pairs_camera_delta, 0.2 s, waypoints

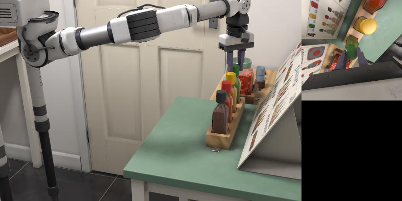R 293 -113 1558, 3 91 41, -93 17 -32, 29. Base. Camera 712, -3 -91 -41

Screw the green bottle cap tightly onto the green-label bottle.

position x=+0 y=+0 z=+1 rotation rx=+1.0 ry=+26.3 rz=+11.9 grip=-29 | base forward=+0 left=+0 turn_left=+0.0
